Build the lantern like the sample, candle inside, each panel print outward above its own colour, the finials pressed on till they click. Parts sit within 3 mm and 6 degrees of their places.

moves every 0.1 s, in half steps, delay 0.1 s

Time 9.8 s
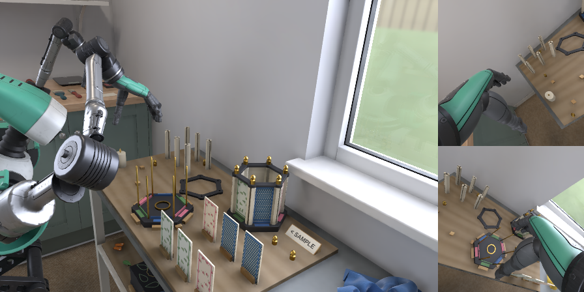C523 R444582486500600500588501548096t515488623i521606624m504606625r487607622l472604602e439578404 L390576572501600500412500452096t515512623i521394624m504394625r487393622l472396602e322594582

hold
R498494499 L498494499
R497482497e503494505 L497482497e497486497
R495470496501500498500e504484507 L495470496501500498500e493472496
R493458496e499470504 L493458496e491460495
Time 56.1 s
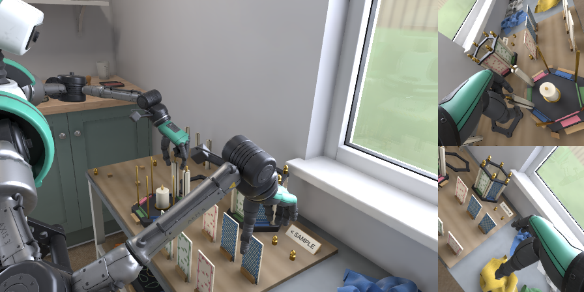C523 R524602388500600500554500584096t515488623i521606624m504606625r487607622l472604602e448592330 L470623503499600501408499540020t515477624i515428625m506457572r490459563l479461559e374577550

L499474502
L498462514r500500502
L495456532
L488462555
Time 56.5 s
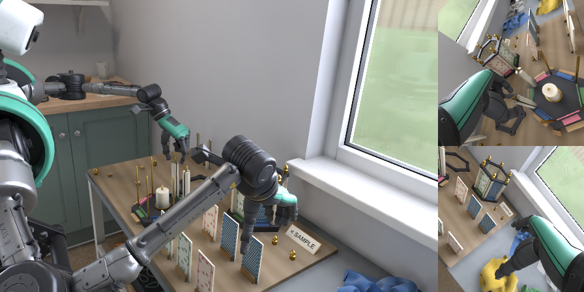C523 R524602388500600500554500584096t515488623i521606624m504606625r487607622l472604602e448592330 L470617505500600501408499540020t515478624i516428625m506457574r490460565l479461559e373575550

L484474577
L482488593
L479498602
L476502604e459492507
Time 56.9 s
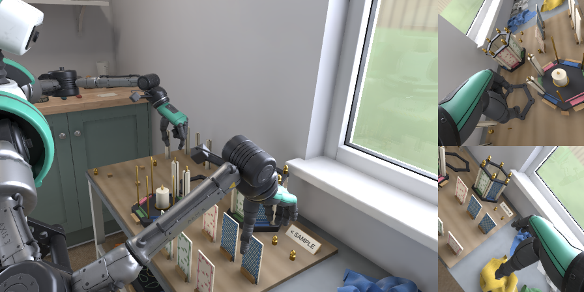C523 R524602388500600500554500584096t515488623i521606624m504606625r487607622l472604602e448592330 L467612521500600501408499540020t515478624i516428625m506457574r490459566l479461559e366573552

L478502604500502500500e467492505
L478502604e474498503
L478504604e479500502
L478504604e483496501
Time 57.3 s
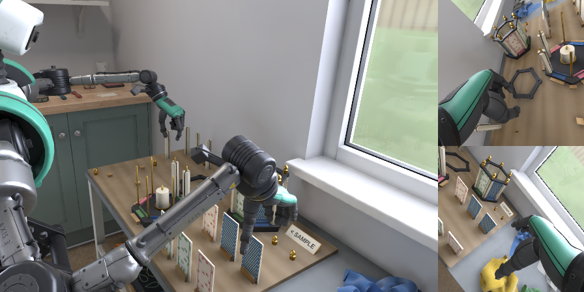C523 R524602388500600500554500584096t515488623i521606624m504606625r487607622l472604602e448592330 L462613543500600501409500541020t515478624i516428625m506457574r490459566l479461559e359572553

L478504606
L478502604
L476504604
L479506602
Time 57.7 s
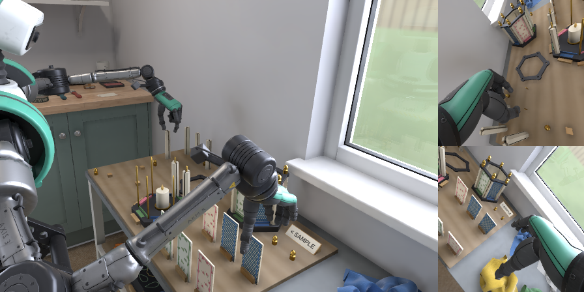C523 R524601388500600500554500584096t515488623i521606624m504606625r487607622l472604602e448592330 L457613565500600500409500541020t515478624i516428625m506457574r490459566l479461559e357572553

L480508598
L483512582
L486518563
L491520539500502500500
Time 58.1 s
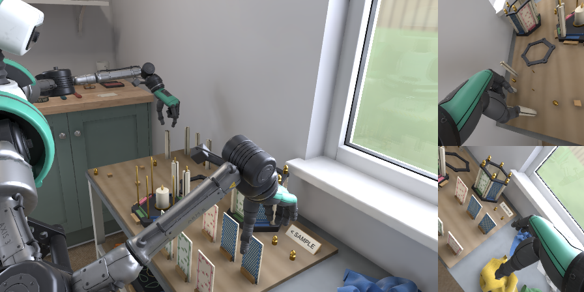C523 R524602388500600500554500584096t515488623i521606624m504606625r487607622l472604602e448592330 L452616584500600500409500541020t515478624i516428625m506457574r490459566l479461559e362573553

L494520519
L500514506502500501500
hold
L500500500
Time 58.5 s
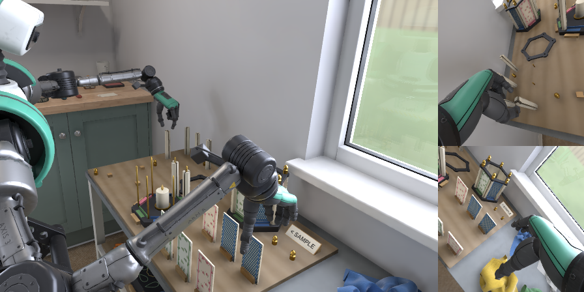C523 R524602388500600500554500584096t515488623i521606624m504606625r487607622l472604602e448592330 L452619588500600500409500542020t515478624i516428625m506457574r490459566l479461559e365574552

hold
hold
L498516501t500496500i499505500
L498532501
L498538499500502500500
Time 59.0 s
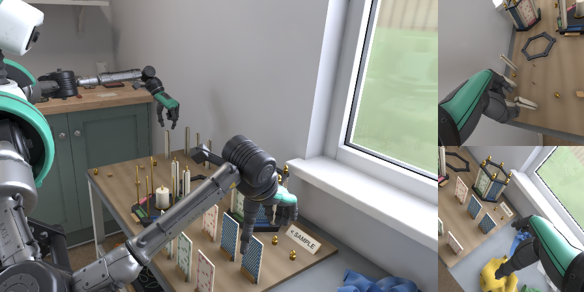C523 R524602388500600500554500584096t515488623i521606624m504606625r487607622l472604602e448592330 L451621589500600501409500542018t515476624i515430626m506457574r490459566l479461559e365576552

L498530499t500497501i500506500
L500518500t500497501i500506500
Lt500497500i500506500
Lt500495500i501506500
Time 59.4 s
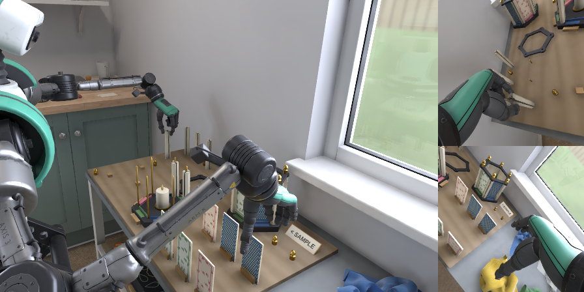C523 R524602388500600500554500584096t515488623i521606624m504606625r487607622l472604602e448592330 L451627589500600501409500543012t515473625i515435626m506457574r490459566l479461559e365577552

Lt500494500i501506500
Lt501493498i501507498m500500499
Lt501486496i502514495m500500497r500500497l500500498
Lt502481493i503519492
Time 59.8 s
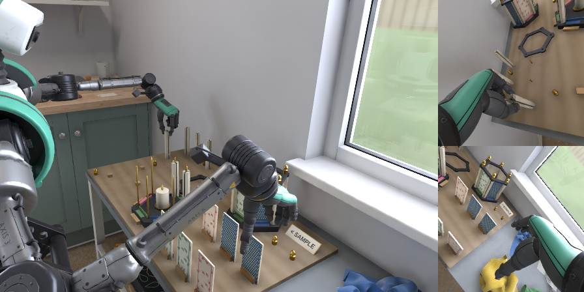C523 R524602388500600500554500584096t515488623i521606624m504606625r487607622l472604602e448592330 L451627588500600501409500543008t515470625i515439626m506457573r491459565l479461559e365577552

Lm500500497l501500497
Lt502479493i503519493m500500497r499500498l502502499
hold
hold
Ll501501501
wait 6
L498492499e498490501
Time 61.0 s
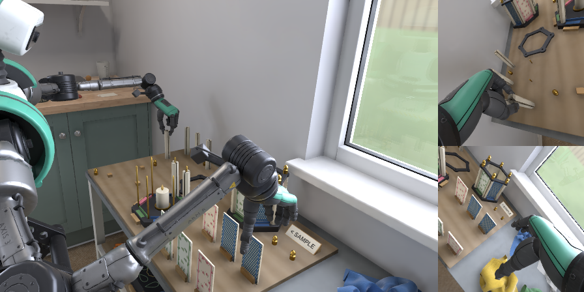C523 R524602388500600500554500584096t515488623i521606624m504606625r487607622l472604602e448592330 L451627589500600501409500542007t515470624i515440626m506456569r490460562l480463557e365577552

L498482499
L501464498
L500454492
L504446478
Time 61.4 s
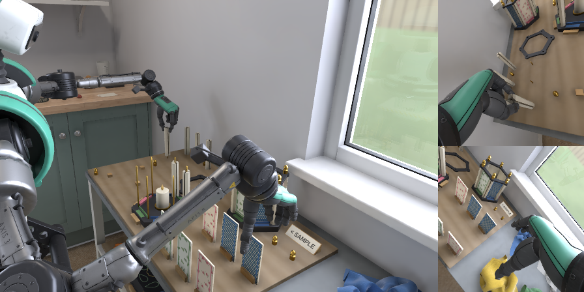C523 R524602388500600500554500584096t515488623i521606624m504606625r487607622l472604602e448592330 L451622588500600501409500543007t515470624i515440626m506456569r490460562l480463557e364575552

L506446458
L511448434
L514452417
L517456405498500499500
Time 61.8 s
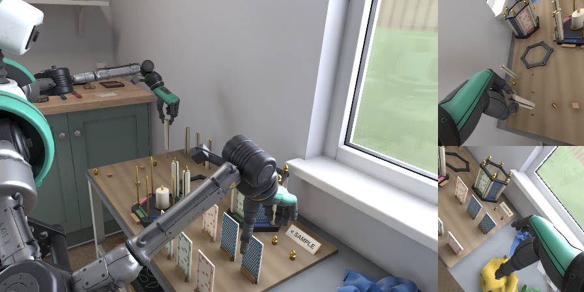C523 R524602388500600500554500584096t515488623i521606624m504606625r487607622l472604602e448592330 L453611578500600501409499543007t515470624i515440626m506456569r490460562l480463557e360572553

L518456401e480482503
L518458401
L518458401
L518456401
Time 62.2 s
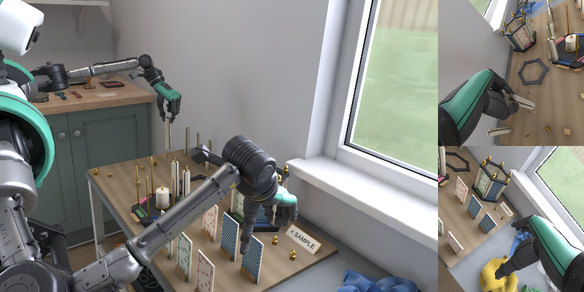C523 R524602388500600500554500584096t515488623i521606624m504606625r487607622l472604602e449592330 L458601554500600501409500542007t515470624i515440626m506456569r490460562l480463557e357569554

L516456401
L516456401
L518456401
L518458401
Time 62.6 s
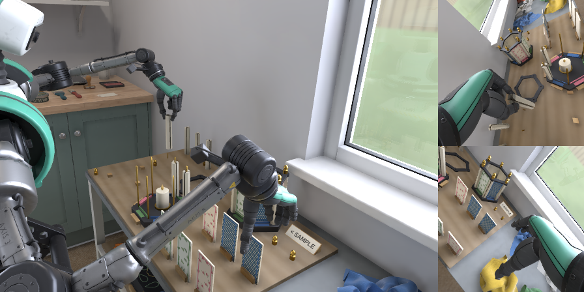C523 R524601388500600500554500584096t515488623i521606624m504606625r487607622l472604602e449592330 L461592534500600501409500542007t515470624i515440626m506456569r490460562l480463557e361567553

L516458401e535480495
L516460403
L518460401
L519468399
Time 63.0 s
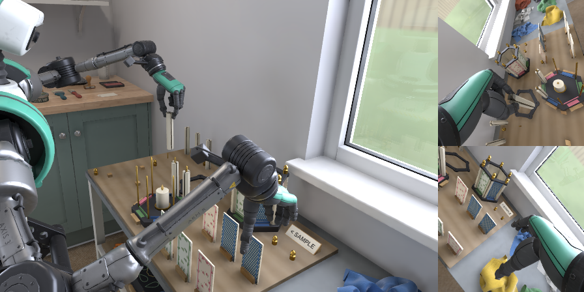C523 R524602388500600500554500584096t515488623i521606624m504606625r487607622l472604602e449592330 L465585515500600501409500542007t515470624i515440626m506456569r490460562l480463557e368564552

L517476397
L518486395e556480479
L518492395
L518496395
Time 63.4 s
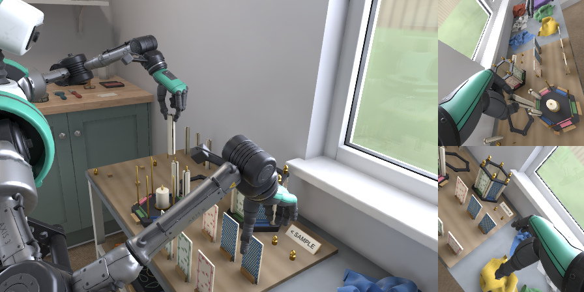C523 R524601388500600500554500584096t515488623i521606624m504606625r487607622l472604602e448591330 L470580491500600500409499542007t515470624i515440626m506456569r490460562l480463557e383559547

L516500401
L513506418499500498500
L509510438
L504510464
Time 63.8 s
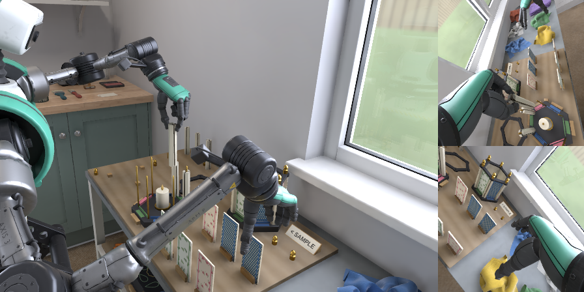C523 R524602388500600500554500584096t515488623i521606624m504606625r487607622l472604602e448591330 L473581474500600500409500542007t515470624i515440626m506456569r490460562l480463557e392558542

L503510484
hold
L500502500
hold
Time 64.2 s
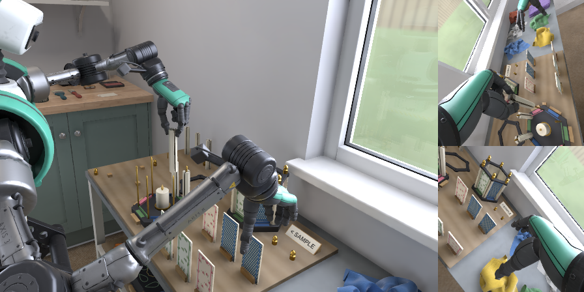C523 R524602388500600500554500584096t515488623i521606624m504606625r487607622l472604602e448591330 L473583471501600500409501542007t515470624i515440626m506456569r490460562l480463557e395558540

hold
L500504500
L500508500
L500514500e500498500
L498516499
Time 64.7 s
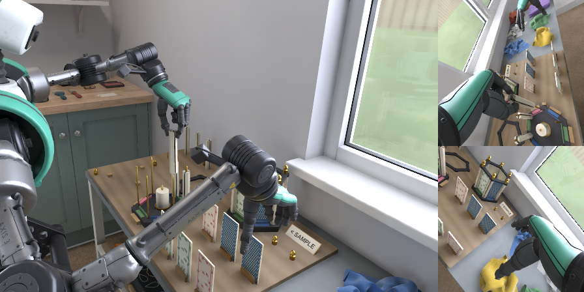C523 R524602388500600500554500584096t515488623i521606624m504606625r487607622l472604602e448592330 L473584471501600500409500542007t515470624i515440626m506456569r490460562l480463557e395558540

L498514499
L500512500
L500512500
L500510500
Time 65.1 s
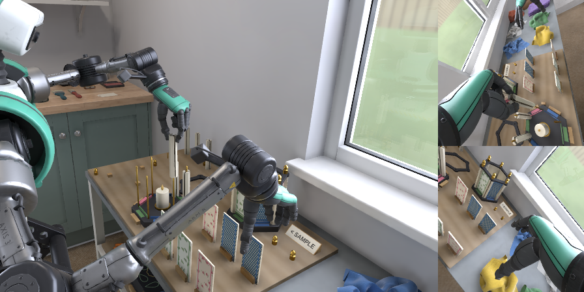C523 R524601388500600500554500584096t515488623i521606624m504606625r487607622l472604602e448592330 L473587471501600500409501542007t515470624i515440626m506456569r490460562l480463557e394560541

hold
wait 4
L498498499
hold
hold
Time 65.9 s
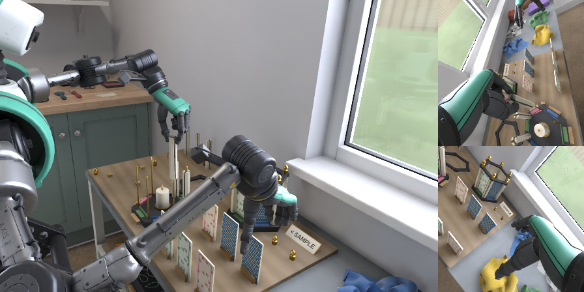C523 R524602388500600500554500584096t515488623i521606624m504606625r487607622l472604602e448592330 L473588471501600500409501542007t515470624i515440626m506456569r490460562l480463557e394560541

L500498500
hold
L500500500
L501510498502498501500
L501524498501498502500
L501546498
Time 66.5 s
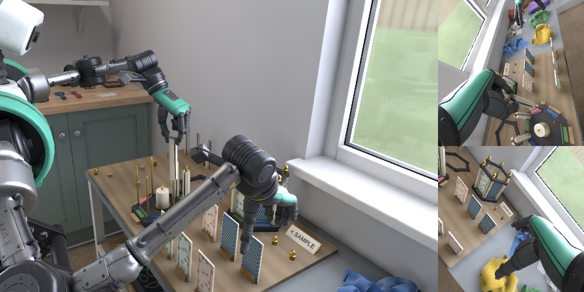C523 R524602388500600500554500584096t515488623i521606624m504606625r487607622l472604602e448592330 L473589471500600501409500542007t515470624i515440626m506456569r490460562l480463557e395560541

L502568501499498502500
L500584500
L498590499e493534504
L498588499
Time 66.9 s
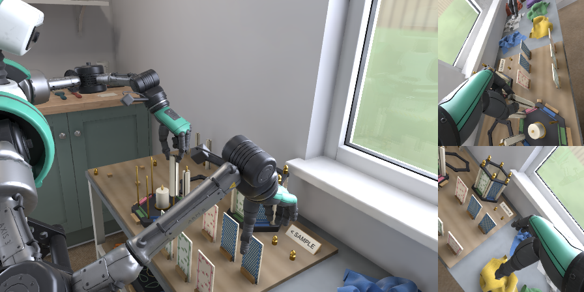C523 R524602388500600500554500584096t515488623i521606624m504606625r487607622l472604602e448592330 L474604471499600500409499541007t515470624i515440626m506456569r490460562l480463557e394566541

L498582499
L498564499
L498542499
L500522500
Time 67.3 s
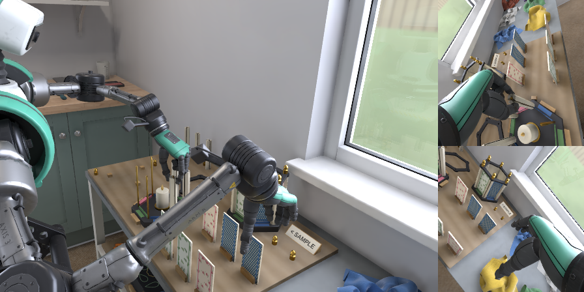C523 R524602388500600500554500584096t515488623i521606624m504606625r487607622l472604602e448592330 L474620471499600501409499541007t514470624i515440626m506456569r490460562l480463557e393573541

L500512500
hold
hold
hold
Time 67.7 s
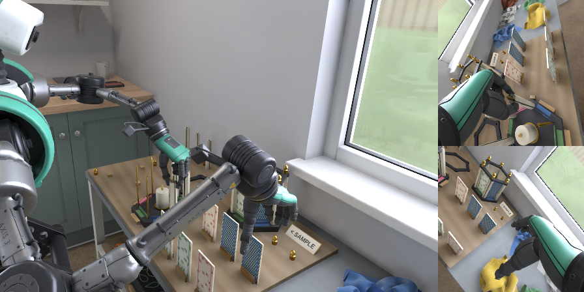C523 R524602388500600500554500584096t515488623i521606624m504606625r487607622l472604602e448592330 L474622471499600501409499541007t514470624i515440626m506456569r490460562l480463557e393575541

Lt501489497i502510497l500501501
Lt499500500i500501500l500500501
Lt500501500i500499500l500499500
Lt500502500i499499500l500499500
Lt501501500i500498500
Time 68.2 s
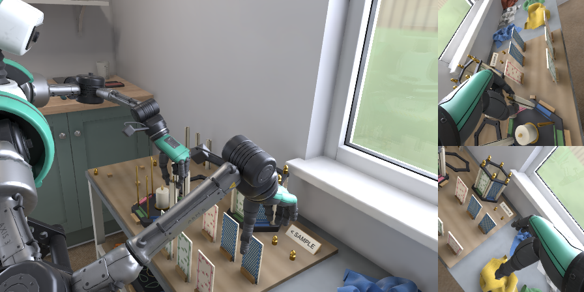C523 R524602388500600500554500584096t515488623i521606624m504606625r487607622l472604602e448592330 L474622471499600501409499541010t514472625i515438626m506456569r490460562l479463558e393575541

Lt501502500i500497500l501500500
Lt501507500i500489499m500500502r500500502l500499501
Li499491500
Lt500504500i499494500m500500502l500498502
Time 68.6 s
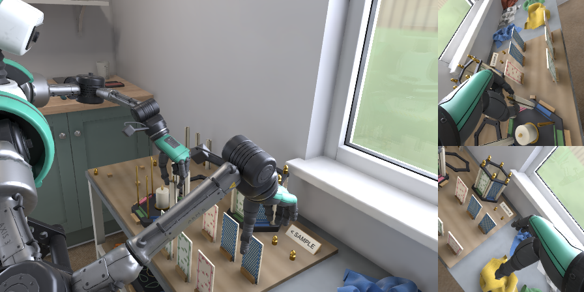C523 R524602388500600500554500584096t515488623i521606624m504606625r487607622l472604602e448592330 L474622471499600501409499541019t515477625i515430626m506457571r490459563l479463558e393575541

Li500499500m500500502r500500502l500499501
Lt500499500m500500502l500499501
L500498500m500500502r500500502
L499488502m500500502
L499472502
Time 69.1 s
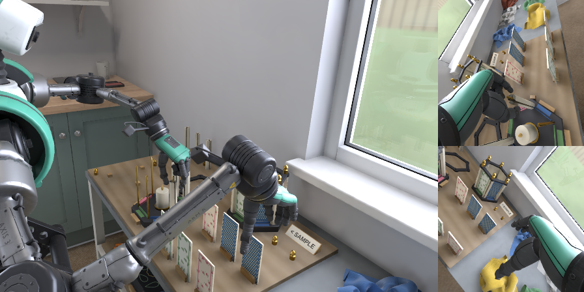C523 R524602388500600500554500584096t515488623i521606624m504606625r487607622l472604602e448592330 L474622471499600501409499541020t515478625i515428626m506457573r490460565l478461560e393575541

L502460513500496500500
L508452531500490500500
L512454553500484500500e481472515
L516462573500480500500
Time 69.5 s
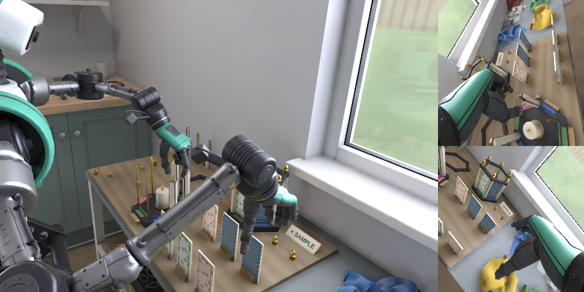C523 R524602388500600500554500584096t515488623i521606624m504606625r487607622l472604602e448592330 L475614475499600500407499536020t515478625i515428626m506457574r490459566l478461560e392572542

L522474592501474498500
R500498500 L523484600501472498500
L524496603500472500500
L524504603500470500500
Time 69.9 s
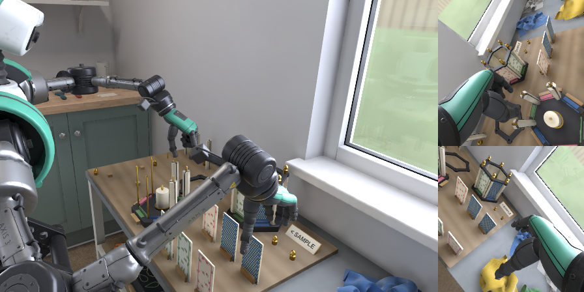C523 R524601388500600500554500584096t515488623i521606624m504606625r487607622l472604602e449592330 L479609494500600500402500519020t515478625i515428626m506457574r490459566l478461560e386568546

L524506603502470501500
L524506605502470501500e483494508
L524508605501470498500
L524508603501470498500
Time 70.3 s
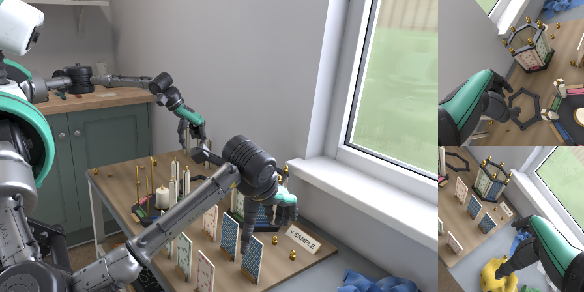C523 R524601388500600500554500584096t515488623i521606624m504606625r487607622l472604602e449592330 L484610519500600500400500494020t515478625i515428626m506457574r490459566l478461560e381568548

L523508602502470499500
L524506603502470499500
L524508605502472501500
L524508605502472501500e512496493
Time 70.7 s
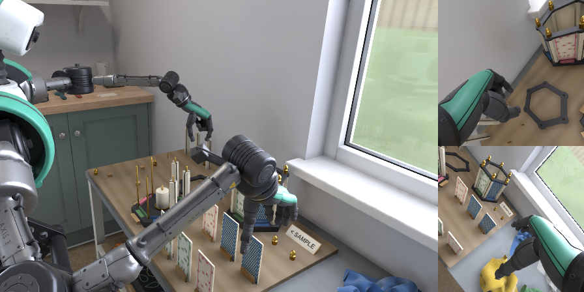C523 R524601388500600500554500584096t515488623i521606624m504606625r487607622l472604602e449592330 L489612541500600500404500473020t515478625i515428626m506457574r490459566l478461560e382569548

L523510600501472498500e519496491
L522510596501472498500
L518516582502476499500
L515522563502480499500
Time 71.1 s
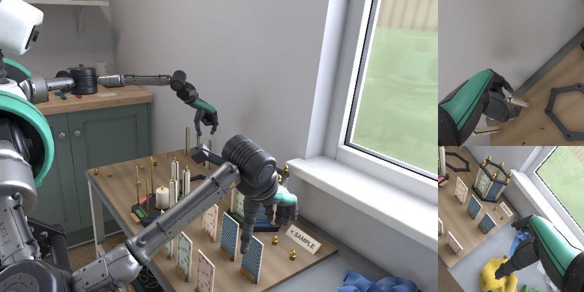C523 R524601388500600500554500584096t515488623i521606624m504606625r487607622l472604602e448591330 L493614560500600500410500456020t515478625i515428626m506457574r490459566l478461560e385569546

L512524539502488499500
L505520518
L501514504500498500500
hold
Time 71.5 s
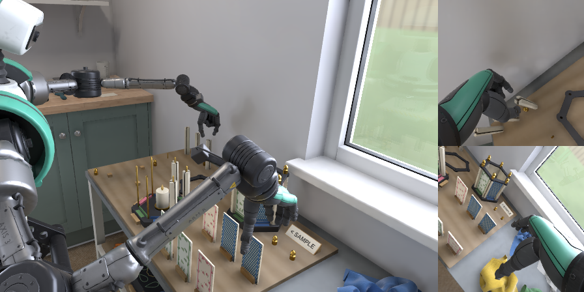C523 R524602388500600500554500584096t515488623i521606624m504606625r487607622l472604602e448592330 L495619567500600501414500450020t515478625i515428626m506457574r490459566l478461560e389571544

L500500500
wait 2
L502516499t500494500i500505500
L502534499
L502540499t500494500i500506500
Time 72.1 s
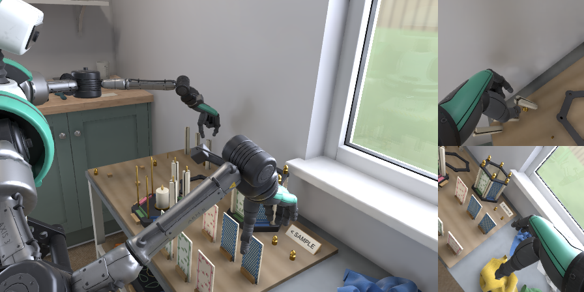C523 R524601388500600500554500584096t515488623i521606624m504606625r487607622l472604602e448591330 L495620567500600500414500449019t515477625i515429626m506457574r490459566l478461560e389571544

L500530500t500495500i500506500
L500516500t500495500i500506500
Lt500495500i500506500
Lt500499499i500503499
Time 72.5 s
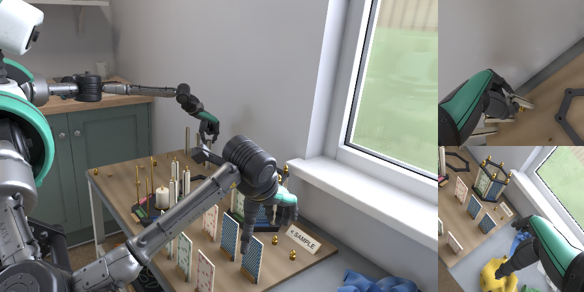C523 R524602388500600500554500584096t515488623i521606624m504606625r487607622l472604602e448592330 L495627567500600500414500449009t515470625i515436626m506457574r490459566l478461560e390574543

Lt500492497i501509497m500500499r500500499l500500499
Lt501485495i502515495m500500497r500500497l501500497
Lt502480493i503518493
Lt502481494m500500497r500500497l501499497
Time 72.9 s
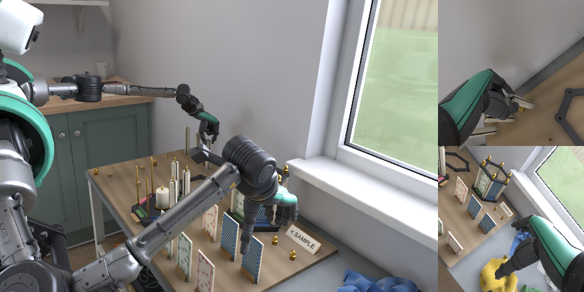C523 R524602388500600500554500584096t515488623i521606624m504606625r487607622l472604602e448592330 L495627567500600500414500449007t515469624i515438625m506457572r490459564l479461558e390574543

Lm500500497r500500497l501499497
Li503517494m500500497l502502500
Lt502481494l502502500
hold
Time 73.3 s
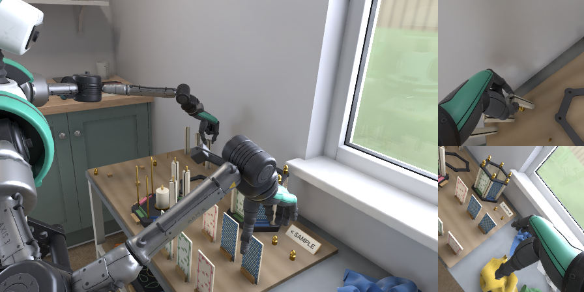C523 R524601388500600500554500584096t515488623i521606624m504606625r487607622l472604602e448592330 L495627567500600500414500449006t515469624i516439625m506456569r490460561l480462556e390574543

Ll501501501
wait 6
L500490500
L500480500500502500500
L497464497
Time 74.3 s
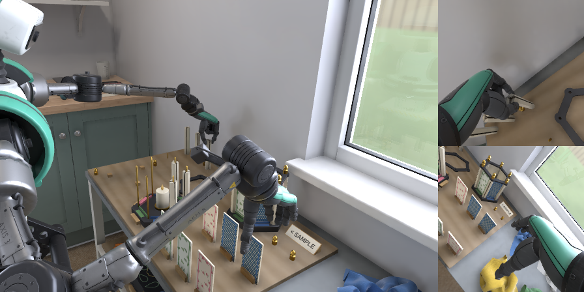C523 R524602388500600500554500584096t515488623i521606624m504606625r487607622l472604602e448592330 L495625567500600500414500449006t515469624i516439625m506457568r490460561l480463557e390573543

L494450492500504500500e491476508
L484442477500510500500e481474515
L470440458499518502500e465476521
L457446440499526502500e451482525
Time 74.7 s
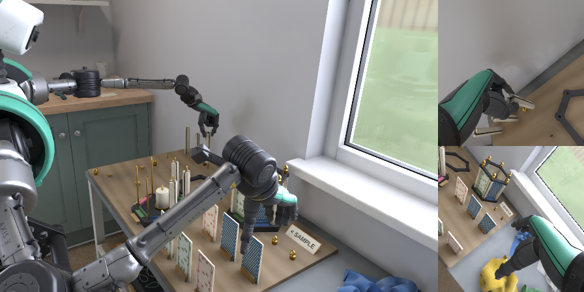C523 R524602388500600500554500584096t515488623i521606624m504606625r487607622l472604602e448592330 L494617565500600501412500453006t515469624i516439625m506457568r490460561l480463557e388570545

L449448425500532500500e443484525
L443450417498536499500
L439450414498536501500
L439452414499536502500
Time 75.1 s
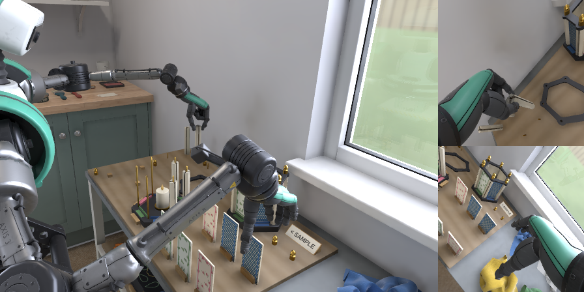C523 R524601388500600500554500584096t515488623i521606624m504606625r487607622l472604602e449592330 L482605548501600501403501476006t515469624i516439625m506457568r490460561l480463557e374566551

L442452413499538502500
L442450413498538501500
L441450414498538501500e469482506
L439452414498538501500
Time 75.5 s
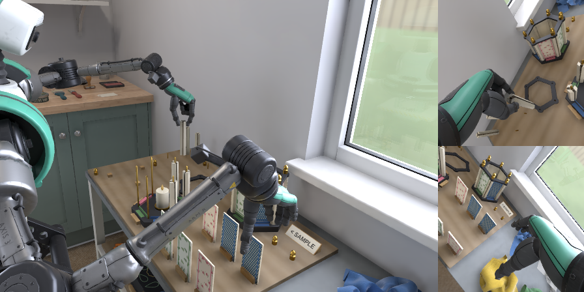C523 R524602388500600500554500584096t515488623i521606624m504606625r487607622l472604602e448592330 L472596532500600501400500499006t515469624i516439625m506457568r490460561l480463557e367565552

L439450414499538502500
L441454414499536502500
L445456417498536501500
L453470430498530501500
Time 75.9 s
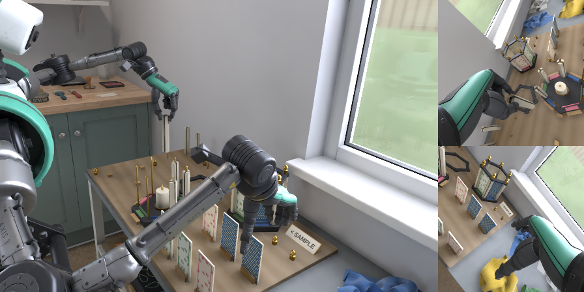C523 R524602388500600500554500584096t515488623i521606624m504606625r487607622l472604602e448592330 L458585511500600502404500528006t515469624i516439625m506457568r490460561l480463557e362561553

L464482446499524502500
L476496466499514502500
L490504485498508501500
L497504495
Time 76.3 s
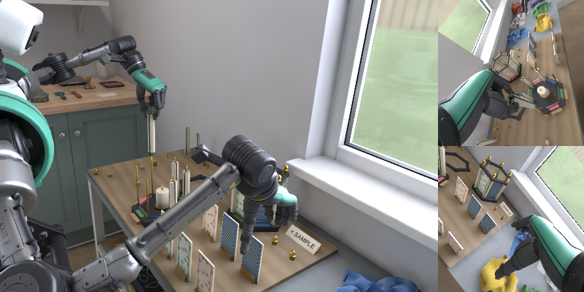C523 R524601388500600500554500584096t515488623i521606624m504606625r487607622l472604602e448592330 L452582502500600502409499542006t515469624i516439625m506457568r490460561l480463557e362561553

hold
hold
L501502498
L501508496
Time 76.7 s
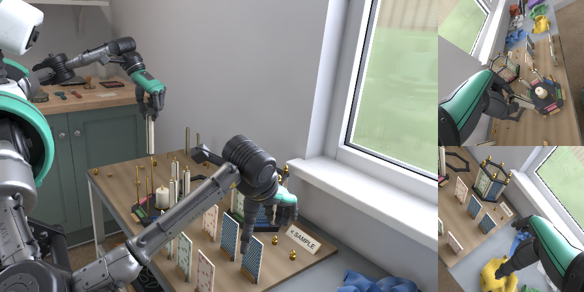C523 R524601388500600500554500584096t515488623i521606624m504606625r487607622l472604602e448592330 L451583501500600500410500543006t515469624i516439625m506457568r490460561l480463557e362561553

L503512497
L502514499e500500500
L500516500e496500501
L498514499e494498500
